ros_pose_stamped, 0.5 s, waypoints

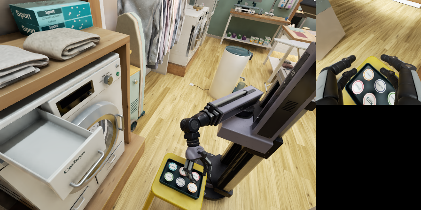R 201 538 816, -50 52 -70, 72 69 0, 58, tips 18 -37 147, 18 37 146, -18 37 146, -18 -37 147. Camera 318 961 1529, 23 -73 -65, -92 -39 11
pose: {position: {x: 0.2008, y: 0.5384, z: 0.8155}, orientation: {x: -0.363, y: -0.847, z: -0.152, w: 0.358}}
gripper: {position: 0.0577}
thumb: {thumb_x: 0.0184, thumb_y: -0.0369, thumb_z: 0.1467}
index: {index_x: 0.0184, index_y: 0.0368, index_z: 0.1461}
middle: {middle_x: -0.0184, middle_y: 0.0369, middle_z: 0.1465}
ring: {ring_x: -0.0184, ring_y: -0.0369, ring_z: 0.1467}

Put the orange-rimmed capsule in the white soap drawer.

pose: {position: {x: 0.1977, y: 0.5399, z: 0.7117}, orientation: {x: -0.367, y: -0.859, z: -0.142, w: 0.328}}
gripper: {position: 0.0578}
thumb: {thumb_x: 0.0184, thumb_y: -0.0370, thumb_z: 0.1467}
index: {index_x: 0.0184, index_y: 0.0371, index_z: 0.1461}
middle: {middle_x: -0.0184, middle_y: 0.0373, middle_z: 0.1465}
ring: {ring_x: -0.0184, ring_y: -0.0365, ring_z: 0.1467}
